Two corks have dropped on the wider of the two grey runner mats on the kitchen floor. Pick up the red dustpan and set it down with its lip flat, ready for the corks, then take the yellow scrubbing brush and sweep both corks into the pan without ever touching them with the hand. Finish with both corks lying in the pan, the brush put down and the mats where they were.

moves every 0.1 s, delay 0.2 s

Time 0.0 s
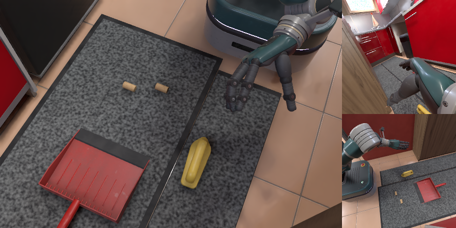C563 R549645330500548412404474487096t515488623i521606624m504606625r487607622l472604602e517583408

hold
R493505501500501499500t500506501i500494501m500494500r500494500l500496502e490509500
R481513503501503498500t500511501i500489501m500488500r500488500l500491504e477519501
R467522505502504497500t500511501i500488501m500488500r500488500e470522504
R459527506503505496500t500512500i500488500m500488500r500488500
R454531507503506495500t500512500i500489500m500488500r500488500l501495503
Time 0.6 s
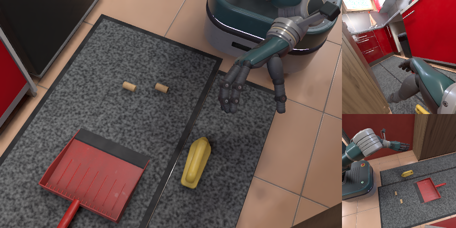C563 R542649331498549413403477489083t515498624i521595626m504596625r488596622l472597606e510588409

R453532507503507495500t500512500i500489500m500488500r500488500l501491503
R453531507503507495500t500513500i500489500m500488500r500488500l501486503
R453531507503507495500t500511500i500489500m500488500r500488500l500484501
R452531507503506495500t500510500i500488500m500488500r500488500l500488500
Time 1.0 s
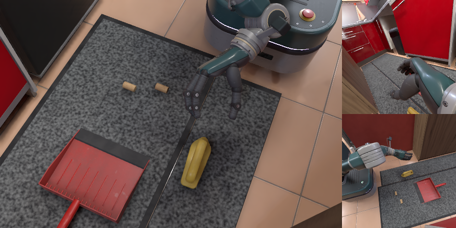C563 R525661334494553415401484496058t515510624i521583626m504583625r488583622l473589609e501593412

R453531507503506495500t500509500i500494500m500495500r500495500l500490500e479515514
R453531507503506495500t500503500i500494500m500495500r500495500l500495500e479518515
R453531506503507495500t500503500m500497500l500496500e474527519
R452531507503507495500t500500499i500498500m500499500e475528520
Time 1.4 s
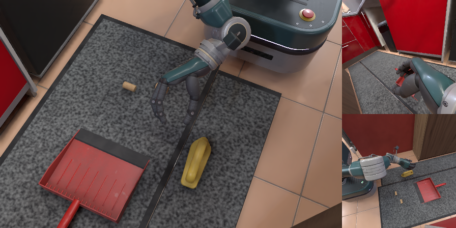C563 R505674337491556418400491504034t515522624i521571626m504572625r488572622l473573609e491600419

R453531507503507495500t500507499i500496499m500498499e478529520
R453530507503506495500t500502500i500500499m500499500e481528520
R453531507503506495500t500503500i500498500m500498500
R453530507502506495500t501507499i500497500m500497500
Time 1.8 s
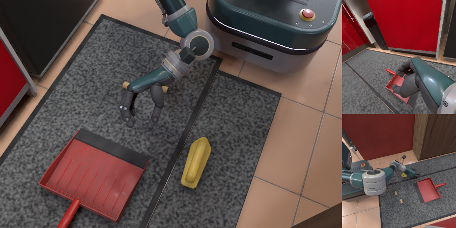C563 R483689340488561422401499515026t515526624i521567625m504569625r488569622l473571609e479614429

R453531507502506495500t500499500i500501500m499500500e489526515
R452531507503507496500i500502500m500501500e491525513
R452531507503507496500
R453530506503506495500
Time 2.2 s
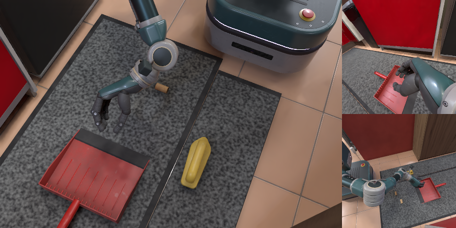C563 R463703343485565425403506524025t515527624i521567625m504568625r488569622l473571609e475623435

R453530507503506495500
R453530507503507495500
R453530506503507495500
R457527506503506496500e506525497
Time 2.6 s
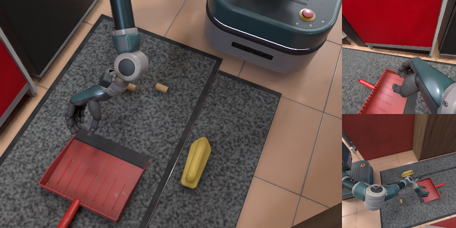C563 R444716347484569429406511533028t515525624i521568625m504568625r488569622l473571609e475631436

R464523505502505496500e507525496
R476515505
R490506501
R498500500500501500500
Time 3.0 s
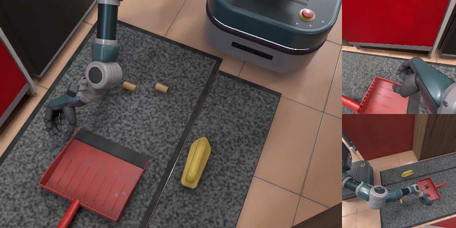C563 R428726349483572432409516539028t515525624i521568625m504568625r488569622l473571609e477639435

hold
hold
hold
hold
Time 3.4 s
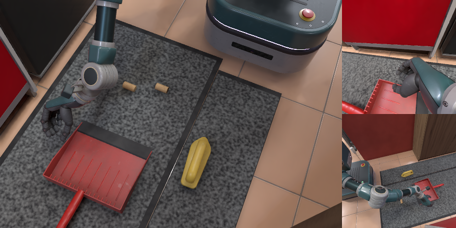C563 R428726349483572433410516540028t515525624i521568625m504568625r488569622l473571609e477640435

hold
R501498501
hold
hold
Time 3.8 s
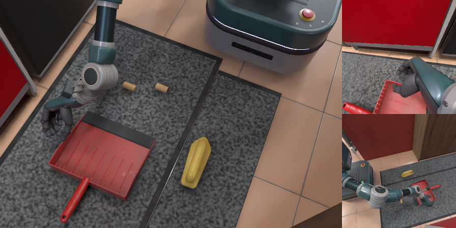C563 R428726349483572433410516540028t515525624i521568625m504568625r488569622l473571609e477639435

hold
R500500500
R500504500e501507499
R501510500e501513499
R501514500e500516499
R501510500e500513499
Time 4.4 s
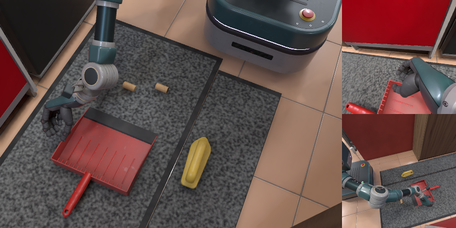C563 R428727349483572433410516540028t515525624i521568625m504568625r488569622l473571609e477642435

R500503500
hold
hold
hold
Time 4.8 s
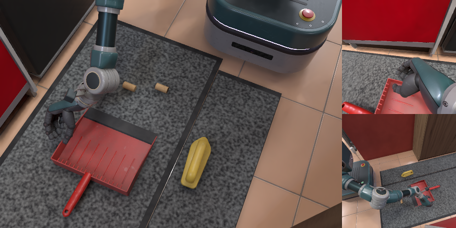C563 R428731349483572433410516540028t515525624i521568625m504568625r488569622l473571609e477644435

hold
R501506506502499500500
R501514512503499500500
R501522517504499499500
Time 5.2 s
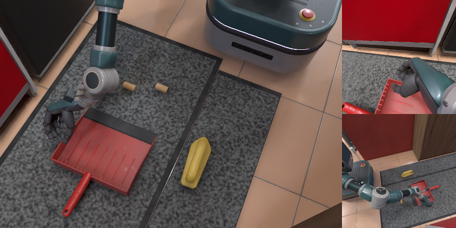C563 R428732349483572433410516540028t515525624i521568625m504568625r488569622l473571609e477645435

R501524516503499499500
R500523512502499499500
R500520505
R500515500
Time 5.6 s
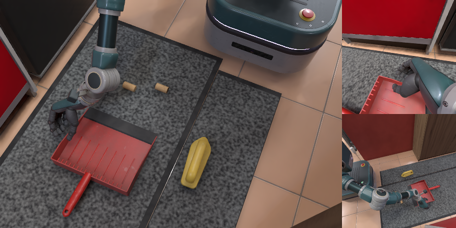C563 R428740355485575436409515539028t515525624i521568625m504568625r488569622l473571609e477648436

R500511499501500500500
R500505499
hold
hold
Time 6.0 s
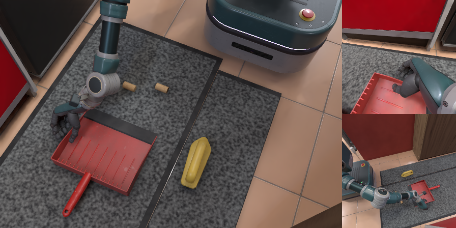C563 R428747355486576437409515539028t515525624i521568625m504568625r488569622l473571609e480653434

hold
hold
hold
R499498500
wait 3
Rt500504500i500496500m500495500r500495500l500495500
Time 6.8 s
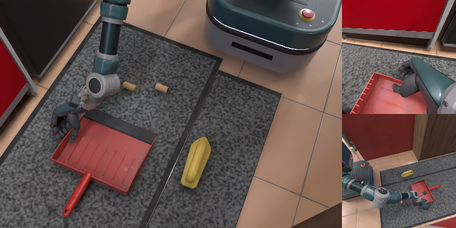C563 R428747356486576437409515539028t515525624i521568625m504568625r488569622l473571609e480653434

hold
Ri500496500m500495500r500495500l500495500
Rt500503500i500495500m500495500r500494500l500495500
Rt500503500m500495500r500495500l500495500
Ri500495500m500495500r500494500l500495500
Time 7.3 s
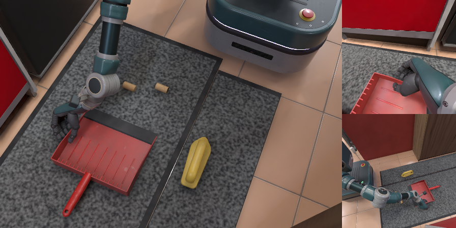C563 R428747355486576437409515539020t515529624i521564625m504563625r488564622l473566609e480653434

Rt500503500i500495500m500495500r500494500l500495500
Rt500503500i500495500m500495500r500494500l500495500
Rt500504500i500495500m500495500r500494500l500495500
Rt500504500i500495500m500495500l500495500
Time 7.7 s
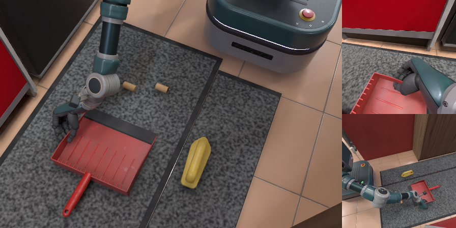C563 R428747355486576437409515539009t515533624i521557625m504556625r488555622l472558609e480653434

Rt500504500i500495500m500496500r500499499l500496500
Rt499500500i500497500m500499500r500498499l500497500
Rt501510497i500495498m500498498r500497499l500496500
Rt502520492i499491495m500495496r501497499
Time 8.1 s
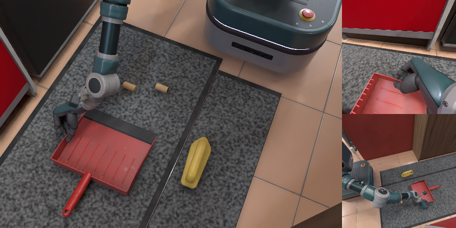C563 R428747356486576437409515539002t515535624i521552626m504552626r487553622l472553609e480653434

Rt503527488i499488494m501493496r501495498l501498499
Rl502497499
Rm501493497
Rl501498499
R500494501499501498500l501497499
R500486501497501495500
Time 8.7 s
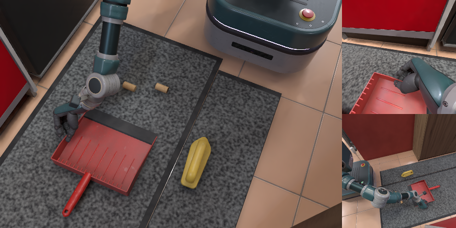C563 R428747356486576437409515539000t515537624i522550624m505551625r487552622l472552610e480653434

R501476503496500492500
R504470507496499490500
R508471514496497490500
R515479522496494491500e481476534
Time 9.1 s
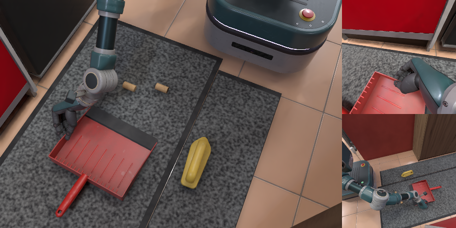C563 R429741356491575434410523538000t515537624i522549624m505552625r487552622l473550609e475646440

R519489526498492494500t504527488e485484536
R519496525499493497500e489496534
R514500518499495498500e493504526
R507501510
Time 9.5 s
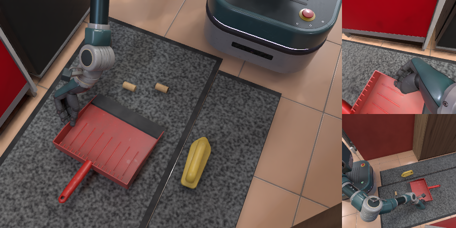C563 R434734364502573432411532531000t515536624i522549624m505552625r487552622l473549609e469640451

hold
hold
hold
hold
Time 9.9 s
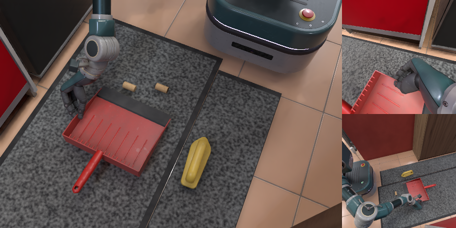C563 R438734368506572431410533527000t515537624i522549624m505552625r487552622l473549609e468640458

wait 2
R500499500
Rt505527488i498491496
R501499500499499498500
hold
R500499501500500499500t505526489i500491496
R499505500501499500500t505523491i500493497m500493497
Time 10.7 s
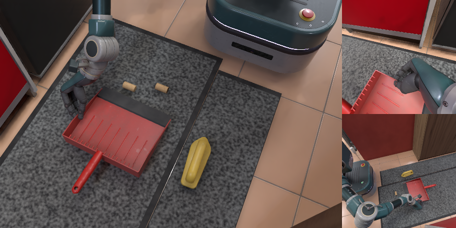C563 R438734368507572431410534526000t515537624i520550624m505552625r487552622l473549609e468641458

R498511499502498501500t505521491i500494497m500494497r501497499
R498517499502498502500t504520492i499495498
R498518499502498503500
R499517500503498504500t504519493i500495498m499494498
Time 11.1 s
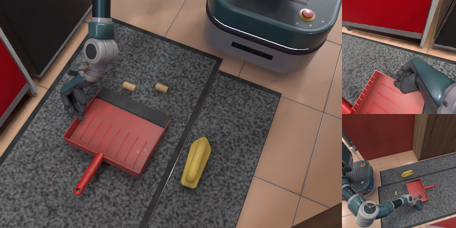C563 R437738368507574433409532525000t515536624i521550624m505552625r488552622l473549609e468642457

R500513500502499504500t504518493r500497499
R501510500502500504500i500495498
R501509501502500503500
R501504500501500502500t504517494m501496498
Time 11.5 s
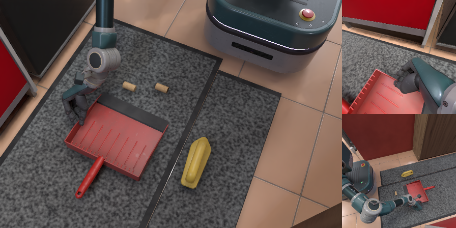C563 R437745368504577436407526525000t515537624i521550624m503552625r488551622l473549609e470646452

hold
hold
Rt503516494
R500500500500500501500t502512496i500496499m500497499
Rt501504499i500499500m500499500r500499500
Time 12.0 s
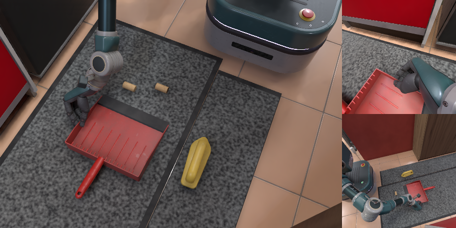C563 R437747368502578437406523525000t516537624i521551625m504552625r488551622l473549609e471648451

Rt500499500i500501500m500501500r500501500l500501500
Rt500499500m500502500r500502500l500502500
Rt500499500i500502500m500502500r500503500l500503500
Rt500498500i500503500m500503500r500503500l500503500
Rt500494500i500508500m500507500r500507500l499507500
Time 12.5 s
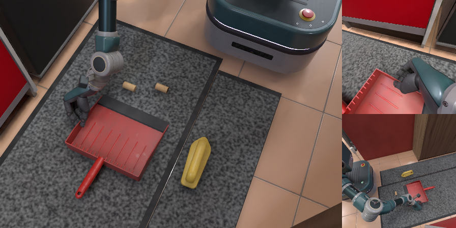C563 R437747368502578437406522525003t516535624i521552625m504553625r488552622l473550609e471649451

Rt500489500i500513500m500512500r500514500l499517501
Rt500485500i500517500m500517500r500518500l500517501
Rt499487500i500515501r500513500l499516501
Rt499493500i500510500m500510500r500510500l500510500
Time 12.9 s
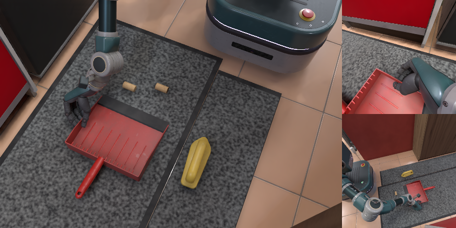C563 R437747368502578437406522525015t516530624i521560625m504560625r488559622l473558609e471649451

Rr500508500l500508499
Rr500507500l500505499
Rr499507500l500505499
Rr499506501l499504500
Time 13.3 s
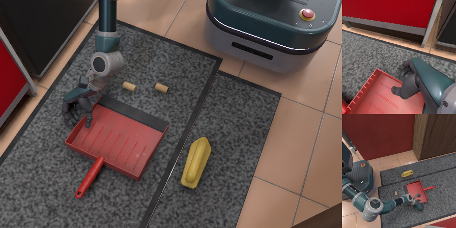C563 R437747368502578437406522525042t515518624i521575625m504575625r488573621l473576609e471649451

hold
R500498501l499501500
R500488501r499505501
R500476500l500499500
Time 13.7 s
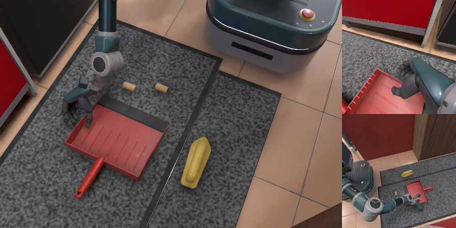C563 R437747368502578437406522525042t515518624i521575625m504575625r488576621l473579609e471648451

R500462498500500499500r500499500e492476510
R502457499499501497500r501497500l500499500e492472513
R510459497497503489500r501496500l500499500
R518466495495506481500
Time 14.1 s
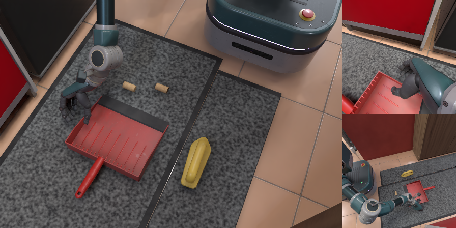C563 R437736368502578437406523526042t515518624i521575625m504575625r487579622l472579609e468640455

R522475493493507476500
R523481493493508475500
R524486493494509475500
R524486493494510475500
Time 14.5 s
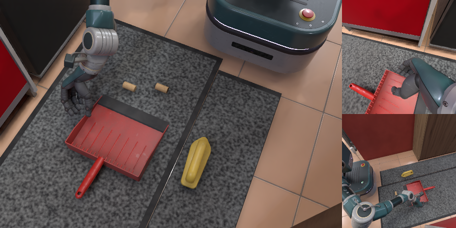C563 R445723366516570430418549530042t515518624i521575625m504575625r488576622l472578609e466634461

R525489493494510475500
R525490494494510475500
R526492494495511475500
R526494494495512475500
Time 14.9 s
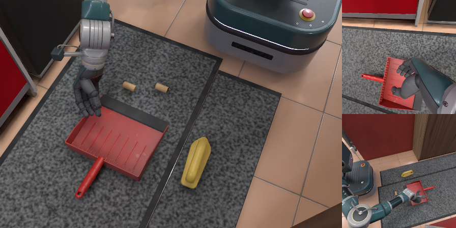C563 R454718362527557422441573534042t515518624i521575625m504575625r488576622l472578609e466633463

R526496493496512476500
R526497494496513476500
R527497493497513476500
R527497494498514476500e501508501
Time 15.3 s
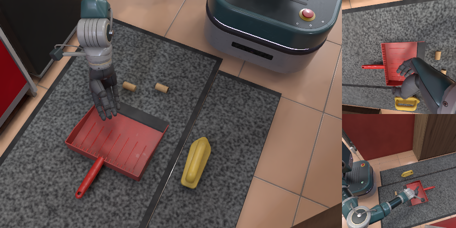C563 R465715359530539413481592535042t515518624i521575625m504575625r488576622l472578609e466637465

R527497494498514477500e501507499
R528497493498515477500e501507499
R529498493500516477500
R529497493501516478500
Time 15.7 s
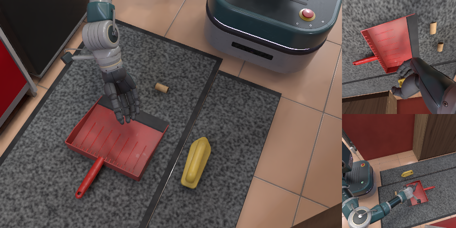C563 R476714356522527406520593531042t515518624i521575625m504575625r488576622l472578609e466639465

R529498493501516478500
R529499493502517478500
R529499493503517479500
R529500493504517480500
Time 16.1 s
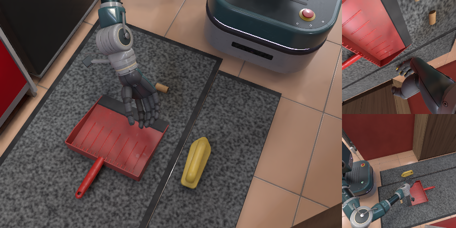C563 R487713352507522403554581523042t515518624i521575625m504575625r488576622l472578609e467642463

R529500492505518480500
R529500492505518480500
R530500492506518481500
R530501492508518482500
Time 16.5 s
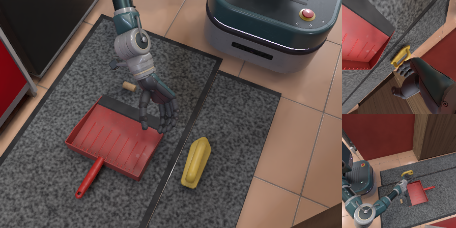C563 R497714349492527404577563511042t515518624i521575625m504575625r488576622l472578609e467641459

R530501490509519482500
R529505491510519482500
R528507491511519483500
R528508491511519484500
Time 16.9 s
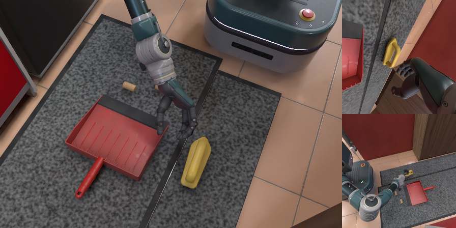C563 R510715345475543414593536491042t515518624i521575625m504575625r488576622l472578609e472632443

R529509491512519485500
R528510491513518486500
R524508491512516488500
R519507493510513490500
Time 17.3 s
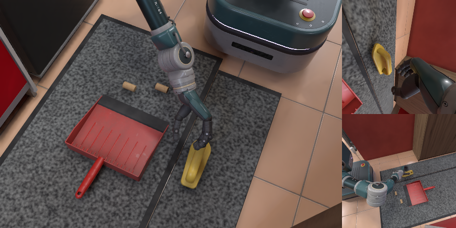C563 R521720342466563431594518470042t515518624i521575625m504575625r488576622l472578609e480627427

R511504496506507494500
hold
hold
hold
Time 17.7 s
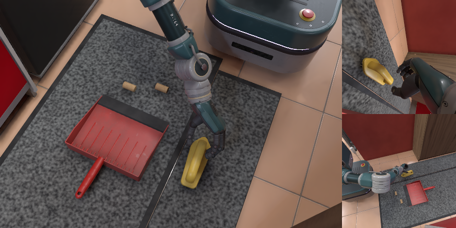C563 R527723340465575444590511458042t515518624i521575625m504575625r488576622l472578609e485625420

hold
R501509498
R501518496
R501524496
R501521496
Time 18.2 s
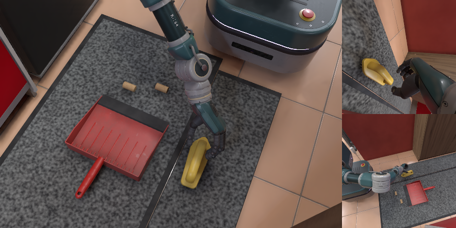C563 R527725339465575444590511458042t515518624i521575625m504575625r488576622l472578609e486628420

R501518498
R501513499
R500508501
hold
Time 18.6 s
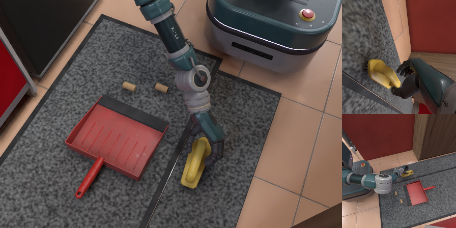C563 R527733338465575444590511458042t515518624i521575625m504575625r488576622l472578609e486635419

hold
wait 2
Rt500505500i500496500m500495500r500495500l500494500
hold
Rt500505500i500496500m500495500r500495500l500494500
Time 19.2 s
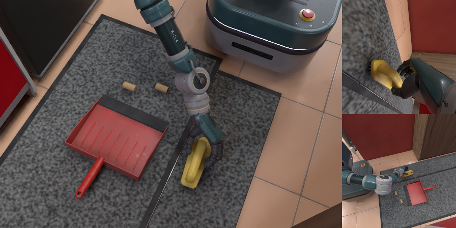C563 R527735338465575444590511458042t515518624i521575625m504575625r488576622l472578609e486637420

Rt500504500i500496500m500495500r500495500l500495500
Rt500504500i500496500m500495500r500495500l500495500
Rt500504500i500496500m500495500r500495500l500495500
Rt500504500i500496500m500495500r500495500l500495500
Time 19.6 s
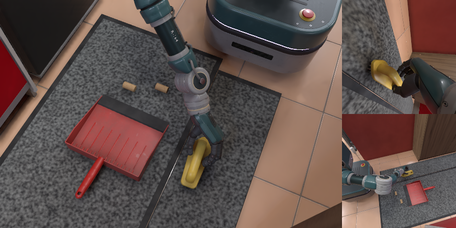C563 R527735338465575444590511458032t515523624i521571625m504569625r488570622l472571609e486637420

Rt500505500i500496501m500499500r500495500l500495500
Rt500499500r500495500l500495500
Rt500499500i500495500r500494500l500495500
Ri500493499r500494500l500495500
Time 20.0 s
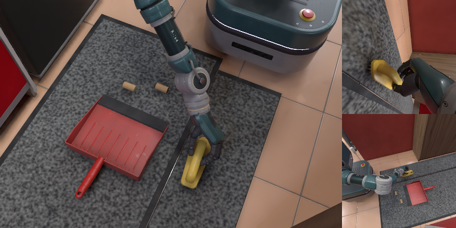C563 R527735338465575444590511458024t515527625i521565626m504566626r488563622l473564609e486637420

Rt500503499i500497499m500499499r500497500l500498500
Rt501509498i500498499m500498499
Rt501514497i499496499m500497499
Ri499494498
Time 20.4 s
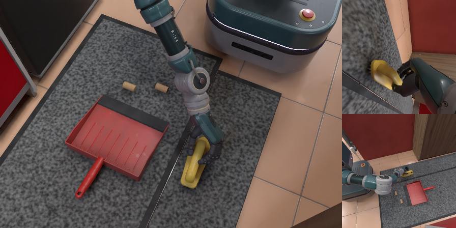C563 R527735338465575444590511458024t515525625i521562626m504565625r488557622l473559609e486637420

Rt501510498m500496499
R500493500i500493498
R500484500
R498475505500504500500
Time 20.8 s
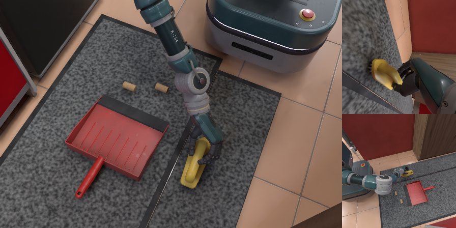C563 R527735338465575444590511458021t515528624i521563626m504565625r488557622l473560609e486636420

R495472516500511500500
R492476528500518500500t500511497i499493498e485485516
R489487536500523501500t500513497i499492498m501495499e478509528
R488497541501526501500t500514496i499491497m501495498e477528533
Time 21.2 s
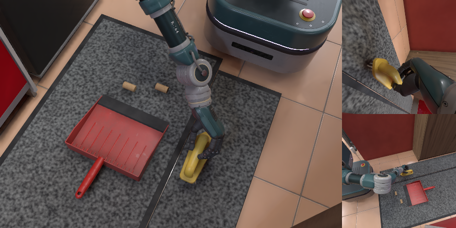C563 R526725342460575447586510449021t516528624i521563626m504565625r488557622l473560609e483628423

R487500542501526501500e482532531
R486499541500526501500e488522523
R486499540500527501500e493515515
R486499540500527501500e496513511
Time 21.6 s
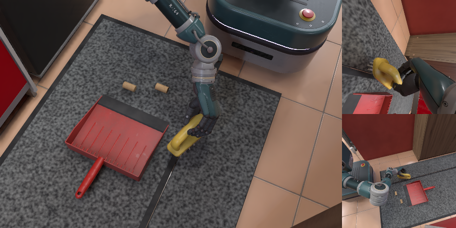C563 R520724359444575465562511423020t516528624i521563625m504565625r488557622l473560609e476638435

R486500540500527501500e497514510
R486500540500527501500e498513508
R486500539500527501500e498513508
R485500539500527501500e498513509
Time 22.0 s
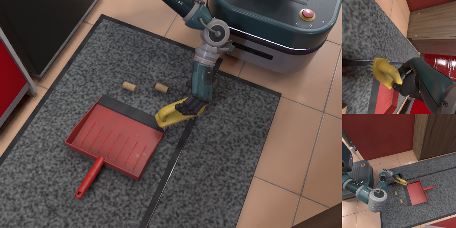C563 R514723377435575489529511405020t516529624i521563625m504565625r488557622l473560609e474643440

R485500540500527501500e498512510
R484500541500526501500e498511512
R484501542500526501500e497510514
R484504542500525501500t499513496e496510517
